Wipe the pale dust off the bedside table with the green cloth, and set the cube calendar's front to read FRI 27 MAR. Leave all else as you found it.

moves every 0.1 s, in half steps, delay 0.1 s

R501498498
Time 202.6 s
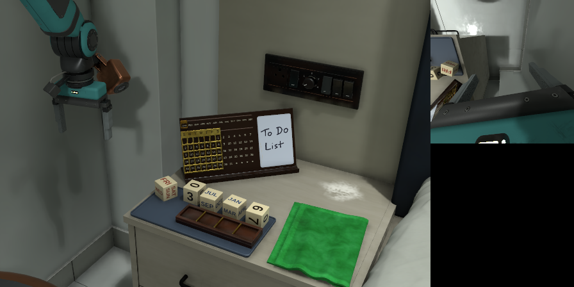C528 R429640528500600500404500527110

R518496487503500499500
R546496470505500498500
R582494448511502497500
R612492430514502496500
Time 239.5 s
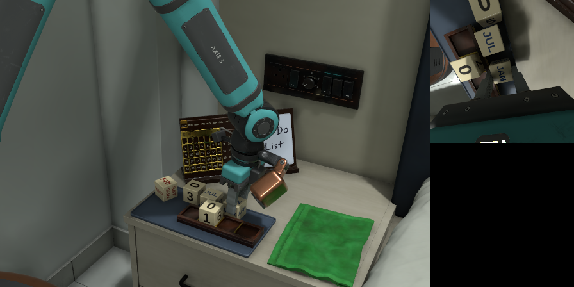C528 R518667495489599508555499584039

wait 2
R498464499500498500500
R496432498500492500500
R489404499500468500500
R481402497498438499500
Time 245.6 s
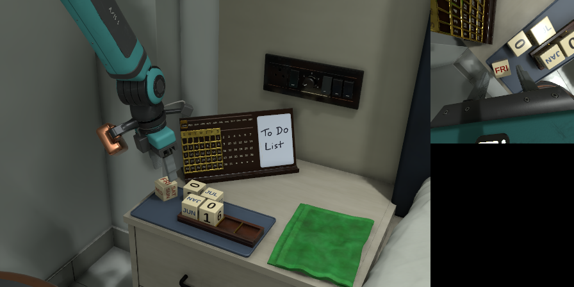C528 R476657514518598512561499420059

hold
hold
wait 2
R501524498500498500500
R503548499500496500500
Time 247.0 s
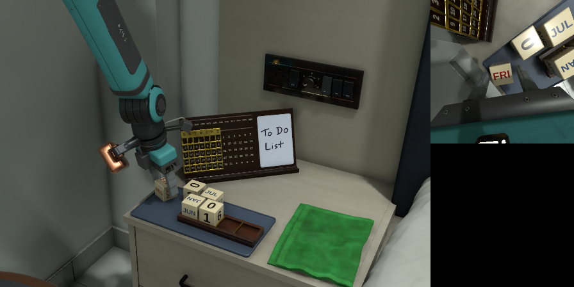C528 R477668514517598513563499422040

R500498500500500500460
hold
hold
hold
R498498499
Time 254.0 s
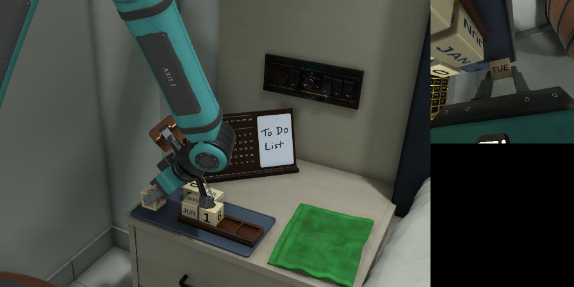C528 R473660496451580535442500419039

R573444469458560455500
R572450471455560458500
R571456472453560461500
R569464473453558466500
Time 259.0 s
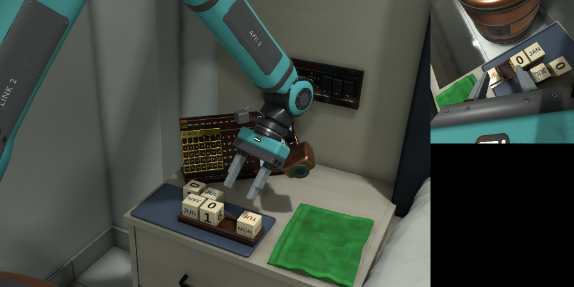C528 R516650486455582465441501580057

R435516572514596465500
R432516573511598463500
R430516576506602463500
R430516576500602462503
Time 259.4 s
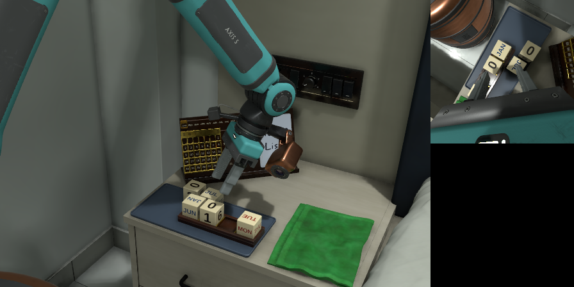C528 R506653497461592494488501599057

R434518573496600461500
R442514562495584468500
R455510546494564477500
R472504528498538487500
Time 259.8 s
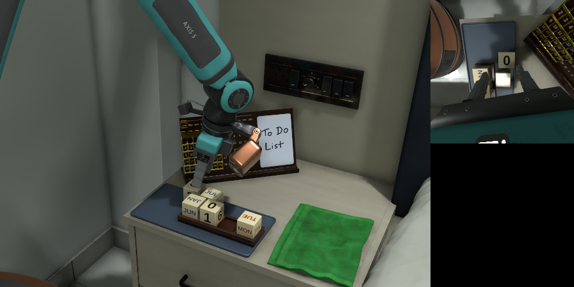C528 R496656508481598508539500592060

hold
hold
hold
hold
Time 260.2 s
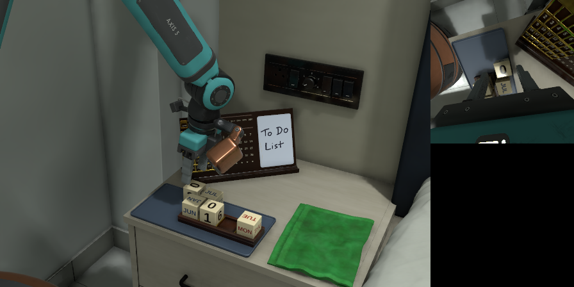C528 R494657511486599509550499587060

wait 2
R501524498
R503548499
R503562499
R503556499
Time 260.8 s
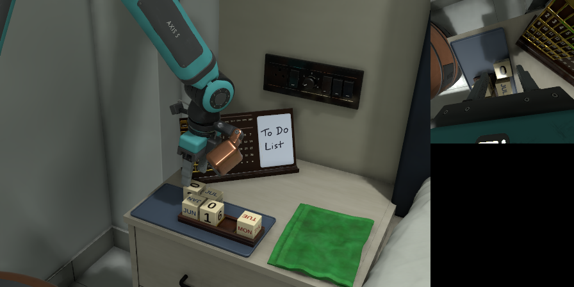C528 R494662511485599509549499587060

R500534500
R498516499
R498504499
R498498499498500499460
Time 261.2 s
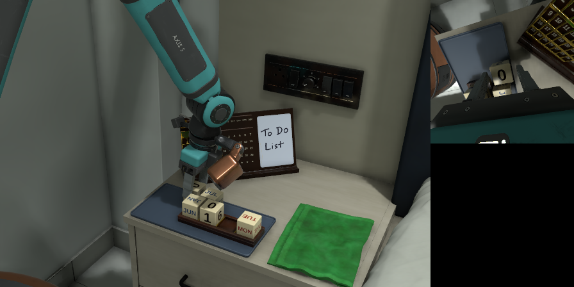C528 R494667511485599509549499587060

R500498500498500499460
R500498500500500500460
R498498499501500498490
R498498499501500498490
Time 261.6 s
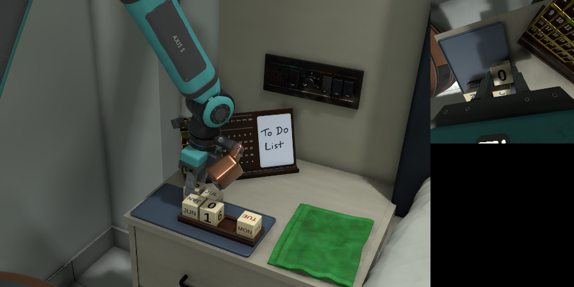C528 R494667511486599509549500587039

R498498499500500500490
R498498499500500500500
hold
hold
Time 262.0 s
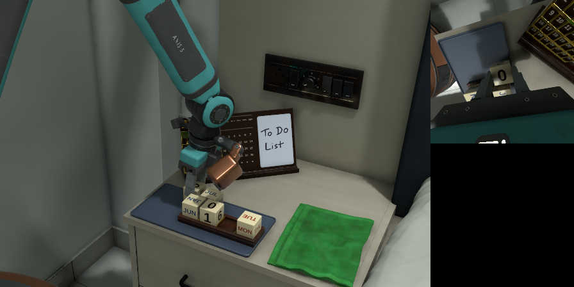C528 R494667511486599509549500587039

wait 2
R496472498
R489448494
R460446477500498500500
R429464460
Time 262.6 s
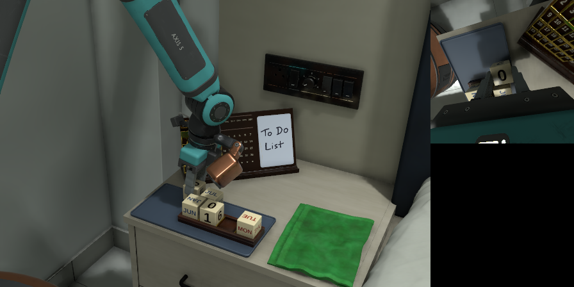C528 R493663510486599509549499587039

R407492446500496500500
R401512443
R419516452
R443516467
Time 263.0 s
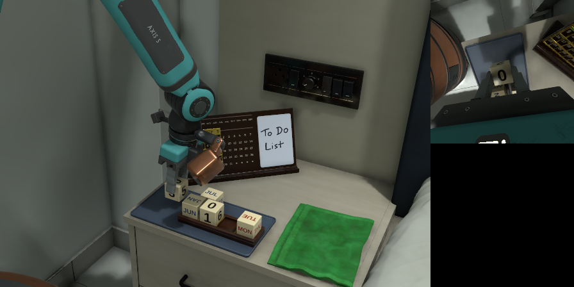C528 R480662503486599509548499588039

R467524480
R482532491
R493528496
hold
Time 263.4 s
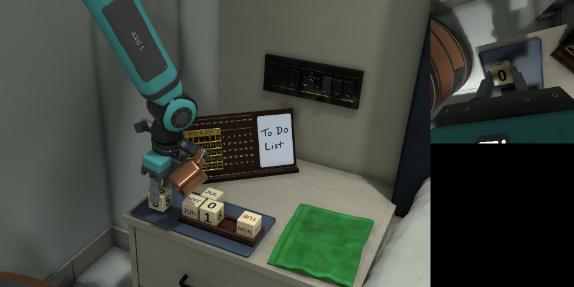C528 R475667499485599508548500588039

hold
hold
R498500499500500500515
hold
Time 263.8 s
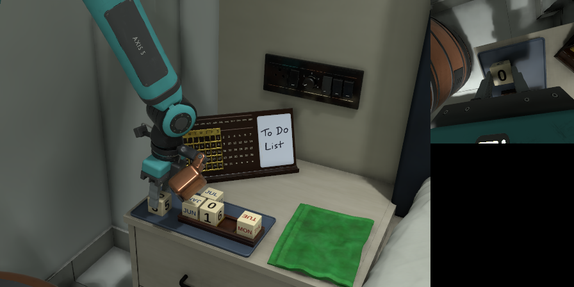C528 R475667499485599508548500588039

hold
R500498500
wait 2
R498472499499490497500
R498450499499474497500
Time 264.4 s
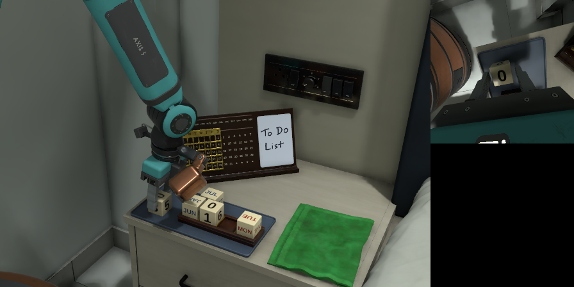C528 R475667499485599508548500588054

R498446499499444493500
R498460499498414490503
R500476500498392487500
R500486500499380486500
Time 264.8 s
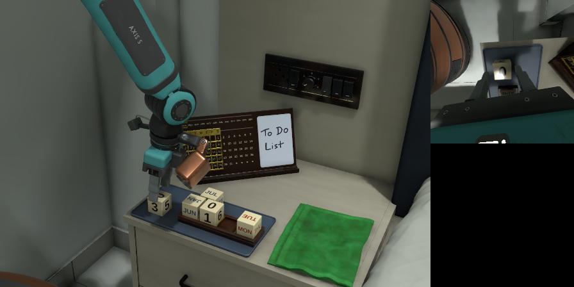C528 R475660499487599503519499598057

R498488499500376487500
R499488497503376486500
R499488497505376487500
R499488497508380489503
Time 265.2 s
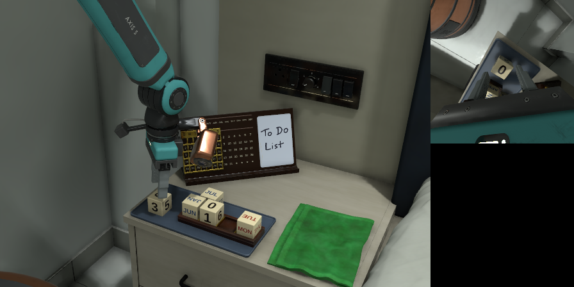C528 R475659499495600497454500589057

R498490499506400492500
R498492499506424494500
R500494500504454497500
hold
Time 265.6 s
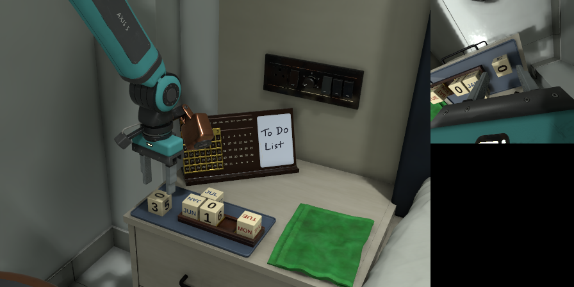C528 R475658499501600499415501553060

hold
hold
hold
hold
hold
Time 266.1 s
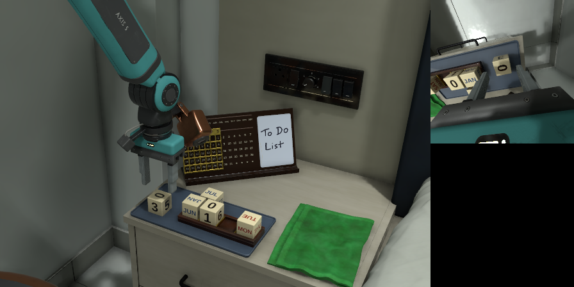C528 R475658499501600500412501547060

R498522499
R500546500501498498500
R500560500
R500556500
R498536499
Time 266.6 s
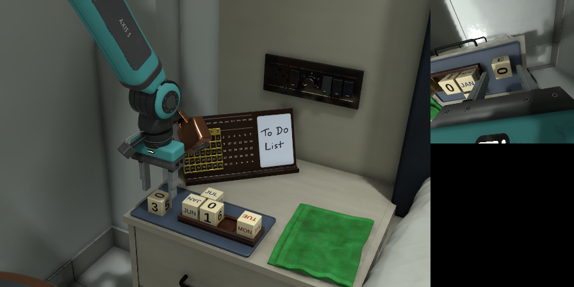C528 R475664499501600500412501547060

R498518499500500500500
hold
R498500499500500500460
R498498499500500500460
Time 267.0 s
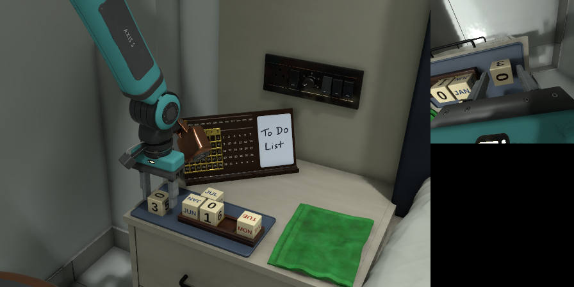C528 R475668499501600500412501547050

R498498499500500500460
R500498500500500500490
R500498500500500500490
R500498500500500500490
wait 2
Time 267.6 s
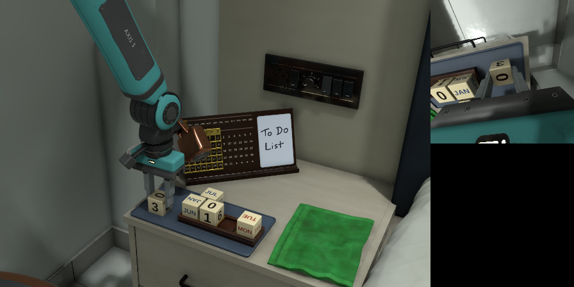C528 R475668499501600500412501547039

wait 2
R498462499500502500500
R505430496500508500500
R528404486501534498500
R555404473501564498500
R582432460500598500500
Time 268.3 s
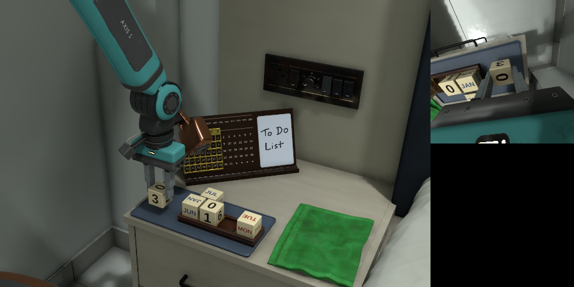C528 R477658498501600500416501554039

R602464453500618500500
R612488447500630500500
R619500443500636500500
R620502444501638498500
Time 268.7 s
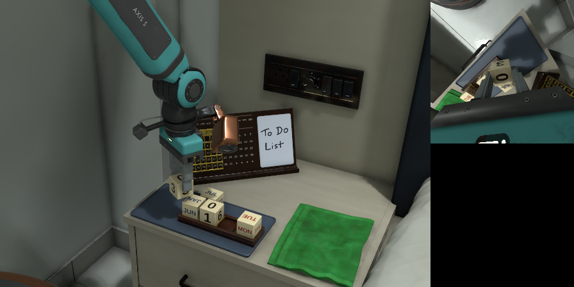C528 R492652491500600500463500593039

R616504444499634497500
R600504453498614499500
R576502463498588499500
R546500477498556499500
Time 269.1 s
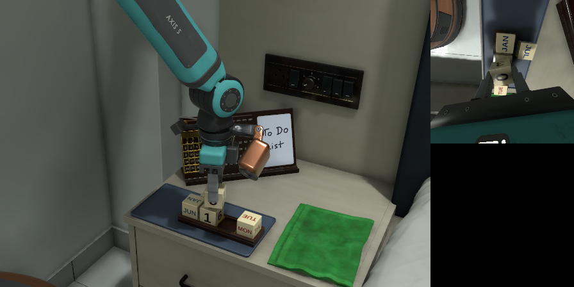C528 R511653483500600500536499593039

hold
hold
hold
hold
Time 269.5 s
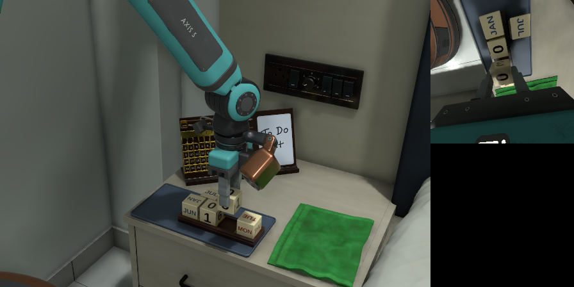C528 R514653481501600500547500588039

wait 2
R501522498
R504546497
R504562497
R503558499
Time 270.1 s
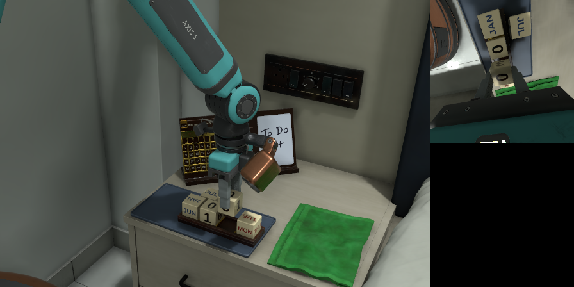C528 R515659481501600500547500588039

R500544500
R498530499
R498516499
hold
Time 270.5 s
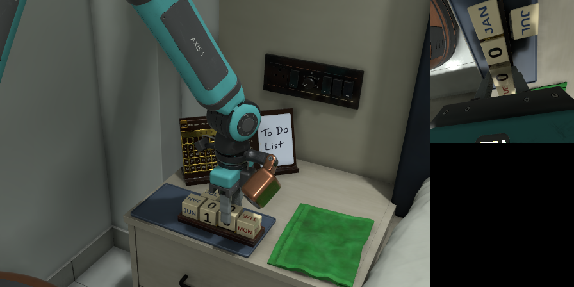C528 R515664481501600500547500588039

hold
R498502499
hold
hold
R498498499500500500515
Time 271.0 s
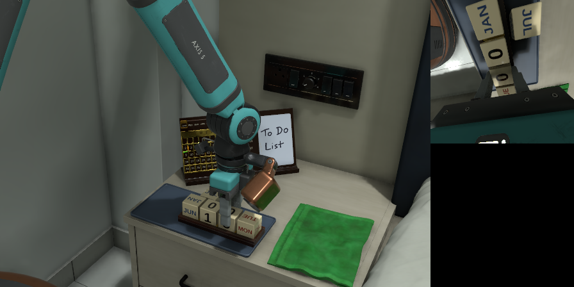C528 R515665481501600500547500588039

hold
hold
hold
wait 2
R500470500
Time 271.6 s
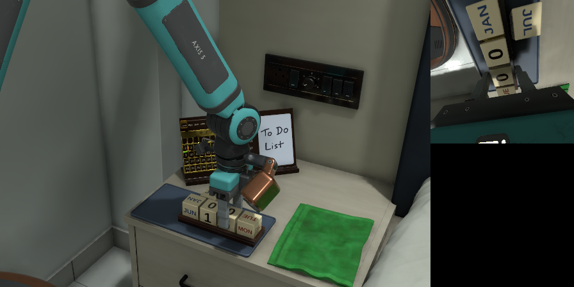C528 R515666481501600500547500588054

R502440501499502497508
R513408509496512491500
R525394518490526481513
R545396531481542472500
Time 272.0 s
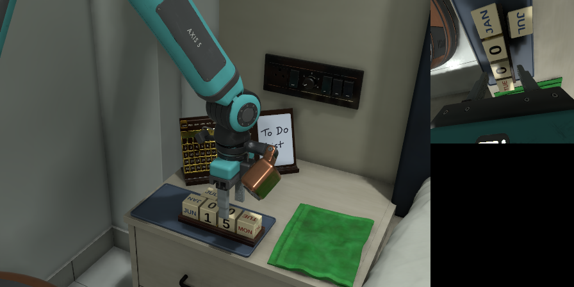C528 R516655482504600498552500586074

R557402537473554465512
R567412545468562462500
R567418545465562463504
R555434536470552471500
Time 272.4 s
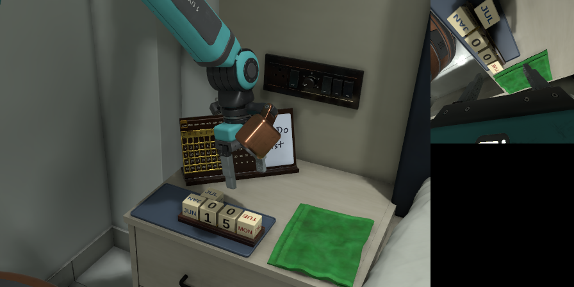C528 R527639490520595476577500563090

R539452525476538481500
R522472514486522488500
hold
R502494501
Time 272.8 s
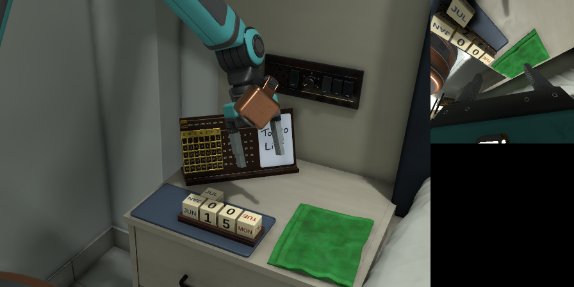C528 R531635492522591466585499553090

hold
hold
hold
hold
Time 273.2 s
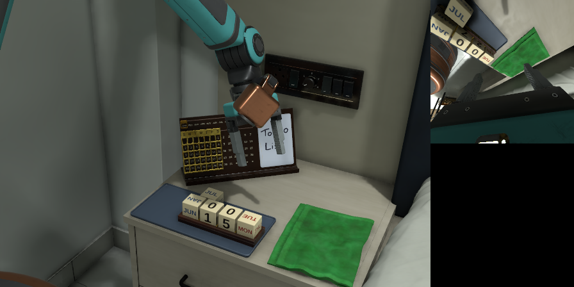C528 R531635492523591466585499553090

hold
hold
hold
hold
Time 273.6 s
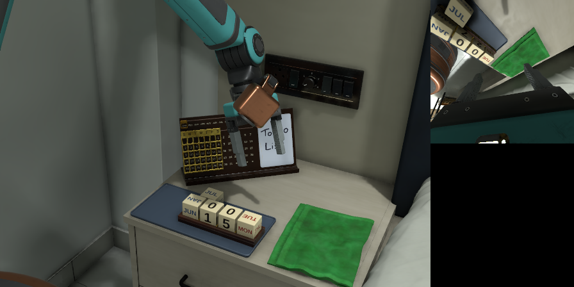C528 R531635492523591466585499553090

done
